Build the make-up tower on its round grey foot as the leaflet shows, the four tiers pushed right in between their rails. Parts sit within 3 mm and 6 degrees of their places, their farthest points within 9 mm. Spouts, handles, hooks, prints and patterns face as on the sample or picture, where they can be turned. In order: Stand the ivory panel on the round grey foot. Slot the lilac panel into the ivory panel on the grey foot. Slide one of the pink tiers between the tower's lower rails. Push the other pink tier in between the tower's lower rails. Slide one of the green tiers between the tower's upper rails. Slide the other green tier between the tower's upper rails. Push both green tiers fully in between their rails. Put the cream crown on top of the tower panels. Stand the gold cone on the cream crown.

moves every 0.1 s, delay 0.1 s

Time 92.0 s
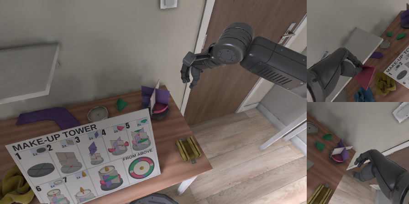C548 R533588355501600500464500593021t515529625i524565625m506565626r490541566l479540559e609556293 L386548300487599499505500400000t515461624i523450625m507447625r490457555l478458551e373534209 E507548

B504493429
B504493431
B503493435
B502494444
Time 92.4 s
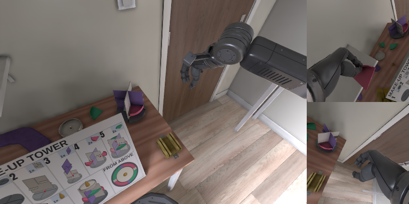C548 R533588355501600500464500593021t515529625i524565625m506565626r490541566l479540559e609556293 L386548300487599499505500400000t515461624i523450625m507447625r490457555l478458551e373534209 E507548

B502495454
B502497468
B501499484
hold
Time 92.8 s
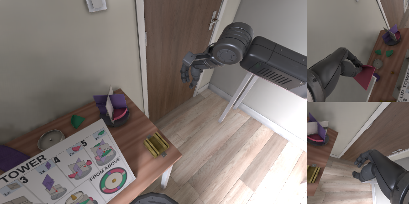C548 R533588355501600500464500593021t515529625i524565625m506565626r490541566l479540559e608556294 L386548300486599499506500400000t515461624i523450625m507447625r490457555l478458551e373534208 E507548

hold
hold
hold
hold
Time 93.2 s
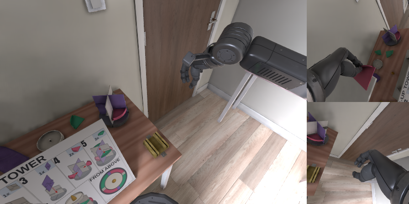C548 R533588355501600500464500593021t515529625i524565625m506565626r490541566l479540559e609556293 L386548300487599499506500400000t515461624i523450625m507447625r490457555l478458551e373534209 E507548

hold
Le493513509
Le487524518
Le485530523
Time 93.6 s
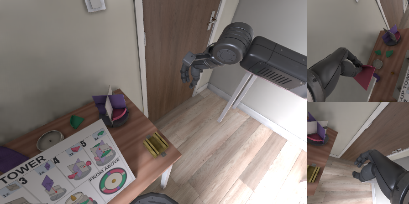C548 R533588355501600500464500593021t515529625i524565625m506565626r490541566l479540559e608556293 L386548300487599499505500400000t515461624i523450626m507447625r490457555l478458551e370538212 E507548

Le487527526
Le489525526
Le491523524
Le493520523
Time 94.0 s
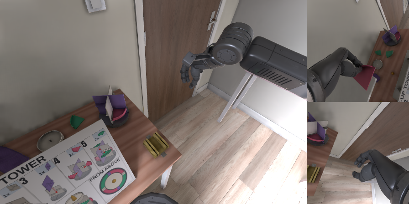C548 R533588355501600500464500593021t515529625i524565625m506565626r490541566l479540559e609556293 L386548300487599500505500400000t515461624i523450626m507447625r490457555l478458551e366549222 E507548

L501499500t505483494i500502499e494518522
Le495515520
Re500501500 Le497514519
Le498512517
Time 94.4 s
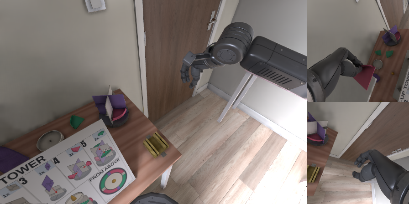C548 R533588355501600500464500593021t515529625i524565625m506565626r490541566l479540559e609555293 L386548300487599499506500400000t516461624i524450626m507447625r490457555l478458551e365553228 E507548

hold
hold
hold
R496504499501499501500t500503500i500499500m500498500 L504499507500499500500
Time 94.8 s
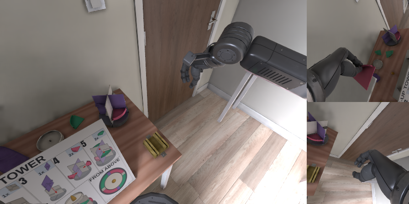C548 R533588355501600500464500593021t515529625i524565625m506565626r490541566l479540559e609556293 L386548300487599499505500400000t516461624i524449626m507447625r490457555l478458551e364556232 E507548

R490510499501498501500t500506500i500495500m500494500 L508500516500497500500e498490508
R480521499502495502500t500506500 L514502530500495500500
R472529498503493503500t500506500i500495500m500494500 L519504542500493500500
R466537497504492503500t500506500i500495500m500494500 L522506551500492500500
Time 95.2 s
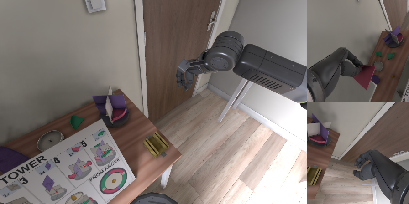C548 R526595355499600503458497591009t515535625i524560625m506558626r490541566l479540559e606561295 L390550311487599498512500401000t516461624i524449626m507447625r490457555l478458551e363552241 E507548

R463538497505492503500t500506500i500495500m500494500 L523505554501491500500
R462539497505492504500t500506500i500495500m500494500 L524505555501490500500
R463539496505492504500i500494500e482526506 L524505554501490500500
R463538496505491504500t500502499i500498500m500498499 L524505554501491500500e516494556
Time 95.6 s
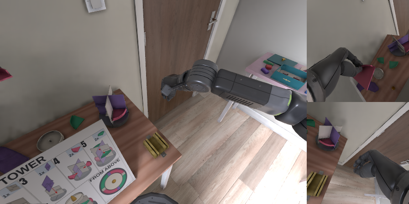C548 R512609353494600508450490586000t515541625i524555626m507552626r490541566l479540559e601569297 L398552329488599497523500403000t516461624i524449626m507447625r490457555l478458551e365549257 E507548

R463537496505491504500t500507498i499497499m499496498r500500499l500500499 L524504553501491501500e519494553
R462538496505492504500t500511496i499497498m499495497r500500497l500500498 L524504553501491501500
R462539495505492504500t500508498m500496498l501500497 L523505553501490500500
R462538496505492504500t500505499i500499500m500497499r500500497 L522507550501490500500
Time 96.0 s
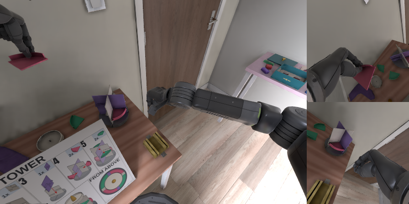C548 R495626352487598514440482578000t515544624i524552625m506551625r490541563l479540557e590582298 L408554353488599495537500407000t516460624i524449626m507447625r490457555l478458551e375545284 E507548

R463538496505491504500r500500497l500500498 L520510547501491500500
R462538495506491504500r500501498l500501498 L518517543501491500500
R462538495506492504500t500503499m500498499l500500499e470525496 L515523538502491500500
R464536497505492504500r500500501l500500501 L512530531502491501500
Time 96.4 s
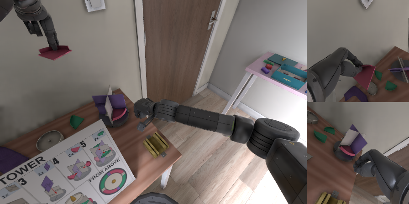C548 R479641351481596518432473569000t515543625i524553626m506551626r490541561l479540555e579593297 L415561371489599495548501412000t516460624i524449626m507447625r490457555l478458551e385546298 E507548

R466534499504493504500r500500502 L509536526501491501500
R472529502503495503500l500500502 L506544521501490500500e511515511
R478522504502497502500 L504549517501490500500e509516509
R486514505r500500501 L503553513501491500500e506519505
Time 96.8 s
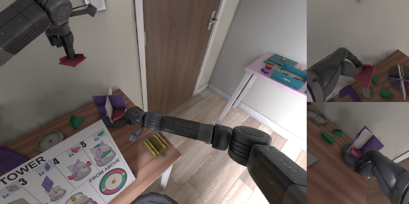C548 R467654352475595520428468562000t515543625i524553626m507551626r490541562l478540557e567599296 L417578381489599494559502420000t516460624i524449626m507447625r490457555l478458551e390552303 E507548

R492508504 L502555511501491500500e507523505
R498501503501500500500 L501554510501491500500e508521505
L501557510501491500500
R501499499 L502557510501491500500
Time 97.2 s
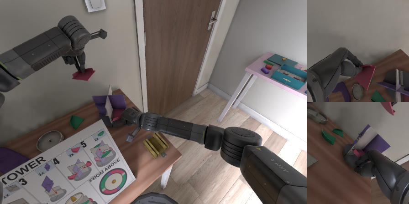C548 R465656353475595521428468561000t515543625i524553626m507551626r490541563l478540557e564600296 L418601386490599493569502428000t516460624i524449626m507447625r490457555l478458551e394560306 E507548

L501556510501490500500
L501557510501490500500
L501555510501491500500
L502555509501491501500
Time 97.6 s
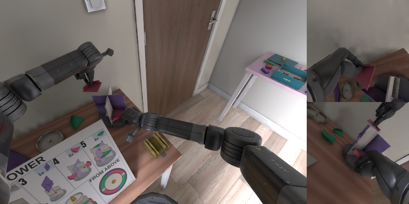C548 R465656353475595521428468561000t515543625i524553626m507551626r490541563l478540557e564600296 L418624390491599493578502437000t516460624i524449626m507447625r490457555l478458551e401570309 E507548

L503553508501491501500
L506545503501493500500
L509534498501495500500
L509520495
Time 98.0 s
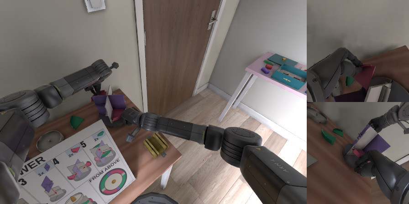C548 R465656353475595521428468561000t515543625i524553626m507551626r490541563l478540557e564600296 L419642392492599492584503445000t516460624i524449626m507447625r490457555l478458551e410579311 E507548

L508511494
L505502495
L503500497500500500500
hold
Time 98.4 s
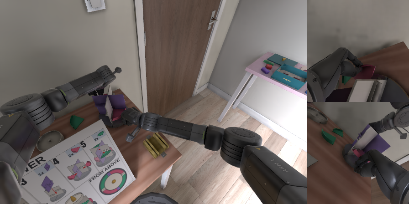C548 R465656353475595521428468561000t515543625i524553626m507551626r490541563l478540557e564600296 L421646391491599493584503446000t516460624i524449626m507447625r490457555l478458551e411581311 E507548

hold
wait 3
L501497498
hold
hold
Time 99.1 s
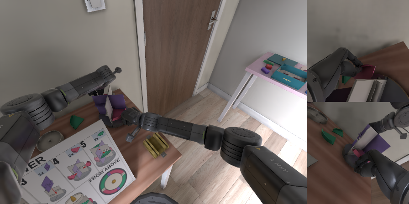C548 R465656353475595521428468561000t515543625i524553626m507551626r490541563l478540557e564600296 L421646390491599492584503446000t516460624i524449626m507447625r490457555l478458551e411581311 E507548

L500498498
R501498499
hold
hold
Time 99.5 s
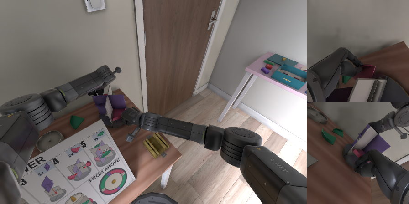C548 R465656353475595521428468561000t515543625i524553626m507551626r490541563l478540557e564600296 L421645390491599492584503446000t516460624i524449626m507447625r490457555l478458551e410581311 E507548

hold
hold
hold
hold
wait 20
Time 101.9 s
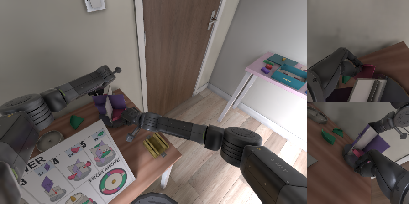C548 R465656353475595521428468561000t515543625i524553626m507551626r490541563l478540557e564600296 L421645390491599493584503446000t516460624i524449626m507447625r490457555l478458551e410581311 E507548

hold
Lt503484493i499504498m499504498
hold
hold
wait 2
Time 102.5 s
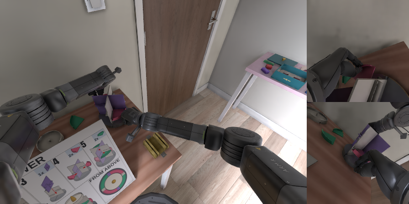C548 R465656353475595521428468561000t515543625i524553626m507551626r490541563l478540557e564600296 L421645390491599493584503446000t515460624i524449626m506447625r490457555l478458551e410581311 E507548

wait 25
Lt504484494i498504497
hold
hold
Lt503486495i498508497
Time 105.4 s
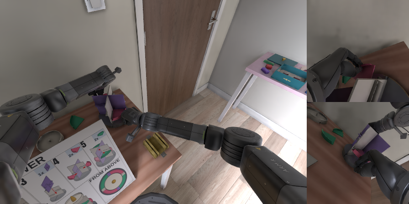C548 R465656353475595521428468561000t515543625i524553626m507551626r490541563l478540557e564600296 L421645390491599493584503446000t516459624i524447626m506446625r490457555l478458551e410581311 E507548

hold
hold
R500499499 L503499498t502488495i498508497
R500499500 L504500497500502501500t502489496m500503499
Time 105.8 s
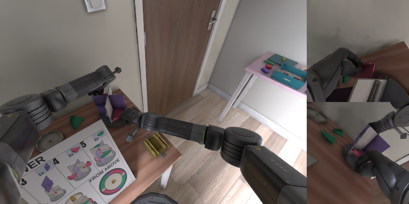C548 R465656353475595521428468561000t515543625i524553626m507551626r490541563l478540557e564600296 L421645390491599493584503446000t516459624i524447626m506446625r490457555l478458551e410581311 E507548

R498499502 L508501495501503502500i498507497
R497498503 L509502494501503502500t502490496
R496498503 L510502493501502501500i498506498
R497499503 L509502492
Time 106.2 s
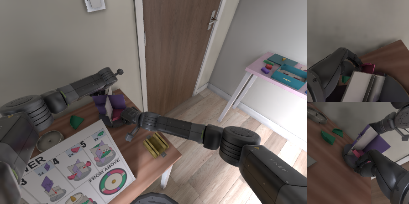C548 R463656354475595521428468561000t515543625i524553626m507551626r490541563l478540557e562599296 L424647389489599494582505443000t516459624i524447626m506446625r490457555l478458551e410582310 E507548

R497499502 L509501492
R498498501 L508501492e500499501
R497499502 L508501493
R496499503 L508500493
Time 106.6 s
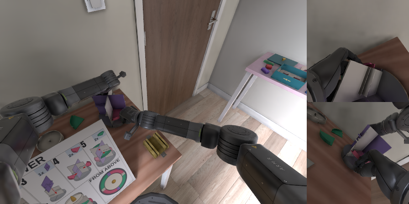C548 R462656355475595521428468561000t515543625i524553626m506551626r490541563l478540557e560598297 L427648386489599494582506443000t516459623i524446626m506446625r490457555l478458551e410582310 E507548

R495499504 L510500492t502492497i498508497
R495499504 L510500492
R495499504t500504498 L508500494t501493498m499506497
R495499503 L507501495i498508497m499508496
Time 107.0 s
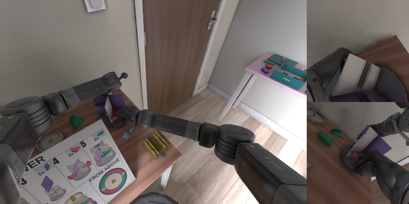C548 R461656357475594522428467561000t516541625i524552626m506546625r490541563l478540557e558598298 L428647385489599495582506443000t516456623i525444627m507442627r490457555l478458551e409582310 E507548

Rt500504498m500504500r500499501l501499501
Rt499505498m500505501 Lm499508497
L508501496499501500500t500497499i497510497
Rt499506498i499499499r500500499l500501499
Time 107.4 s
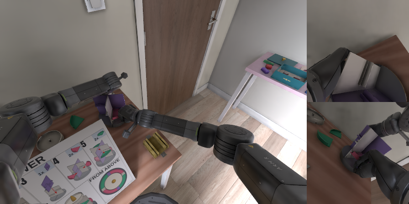C548 R460655357474594522429466561000t517541625i524552625m506543622r490540564l479539558e558598297 L429647384489599495582506444000t517455623i525443627m506441627r490457555l478458551e409582310 E507548

Rr500501498l500501498
hold
R498500499i500498500r499501498 L507501496t500498499i499508497m500506497
R500500497t500506498m500507502l500500499 L504501498t500499500i500502500m500502500
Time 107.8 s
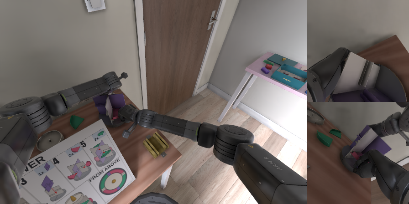C548 R460655357474594522429466561000t517541625i523552625m505543622r490541562l479540556e558598297 L429647384489599494582506444000t516455623i525442627m506441627r490457555l478458551e409582310 E507548

R502500496 L502501500t500501500i500499500m500499500
R503500495r500500499 L500500502t500502500i499499500m500499500
R504499495 L499500502t500503500i500496500m500498499
L499499501t500503500i500495500m500497500
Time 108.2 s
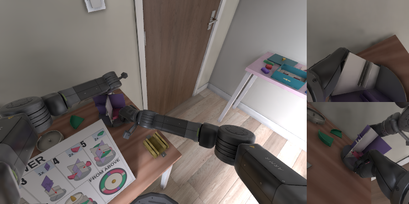C548 R461656356475594521428467561000t517543624i524552626m505549624r490541561l478540555e559598297 L429648385489599494582505443002t516458623i524443627m506439627r490457555l478458551e410582310 E507548

Lt500508500i500491499m500495499r500501502l500501501
Rm500500501 Lt500514501i500490499m500496499r500504504l501503503
R501499499 Lt500516502i500492499r500501505l501502505
Lt500515501i500498498m500500499r500501503
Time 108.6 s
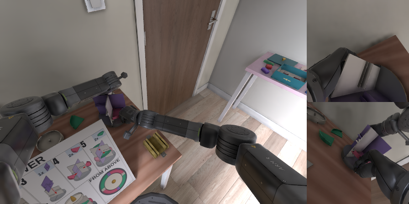C548 R462656356475595521428468561000t517543624i524552626m505548624r490541561l478540555e560598297 L428647385489599494582505443019t515468623i524433627m506434626r490459559l479461554e410582310 E507548

R502499498t500503499i499498499m500501500 L501499499t500512501r500499505l500500502
R505499496t499497500i500503500m500506501r500500501l500500501 L501496499t500509501i500502499l500500502
R510497493t499488500i501510500m501515501r500500502l501499502 L500490500
R517491489t499483500i502514500m501516501r500501503l501499504 L494482504t500502501r500500502l500500502
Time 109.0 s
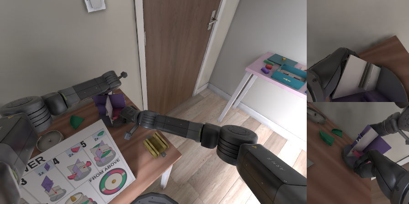C548 R463656355475595521428468561000t516541624i524554626m505552625r490541561l478540556e561598297 L428647385489599494582505443029t515478624i524435625m506435625r490459564l478461557e410582310 E507548

R523484485499502500500t500485500i500512500m501513500r500500502 L488473508500499500500t500496501
R532479484498509500500t500492500m500507500r500500502l500500502 L486463505500495500500t500492500r500501501l501500502
R538476486497515501500e535507485 L488456499500491500500r500501501
R543474487497519501500t499500500r500499501 L491449491500488500500
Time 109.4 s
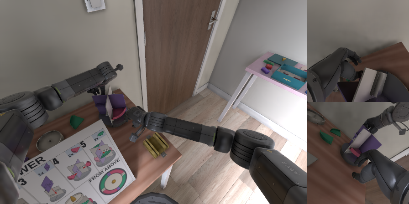C548 R475649349477595521435469569028t516525624i524568626m506568625r490541565l479539559e575601292 L423634387490599493585505448023t515473625i524435625m506435625r490459566l479461559e407577311 E507548

R544473488496520501500r500499501 L495446486500487500500t500498500e493478503
R545474488496520500500 L497445483500486500500e494478503
R544475489496520500500r500500501 L497445483500485501500e496478503
R543475489496520500500 L497446484500485501500e497472504
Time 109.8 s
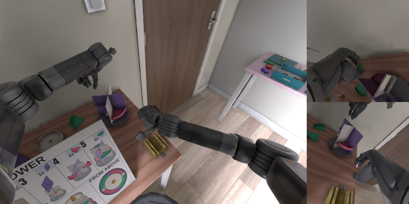C548 R492639345482596522457472586028t515525624i524568626m506568625r490540566l479539560e587603286 L421613382491599492593505465021t515471625i524435625m506435625r490460566l479461559e404568312 E507548

R543476489496520500500 L498447485499486500500e496450505
R543475489496519500500 L497446484499486500500e496433503
R544475489495520500500 L496445483499485500500e499425497
R544474489495520500500 L496444482500485500500e504429494
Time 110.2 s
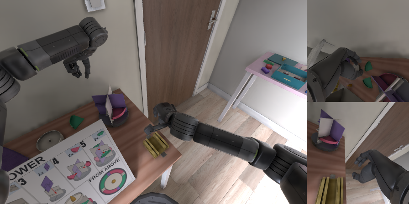C548 R507630341487597522478476595028t515525624i524568626m506568625r490540566l479539560e593602283 L420594376492599490598506481021t515471625i524435625m506435625r490460566l479461559e402552313 E507548

R544475488496520500500 L496445483500485500500e508436491
R544474488496520500500 L497444483500485500500e513440489
R545475489496521500500e516489496 L497444483499485500500e517443487
R545475489495520500500e515488498 L498447484499486500500e519448485
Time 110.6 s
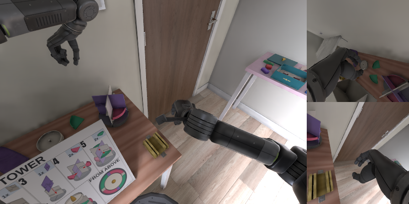C548 R527619337492598519509482598028t515525624i524568626m506568625r490540566l479539560e601599279 L418571369495599488600506504021t515471625i524435625m506435625r490460566l479461559e406521308 E507548

R544474489495520501500e514487497 L498451485500488500500e520454485
R544474489495520501500e513488497 L498463488500490500500e518466487
R543474489496520500500e512488498 L499475492500494500500e513479492
R544474490496520500500e514485498 L499488496e508490497
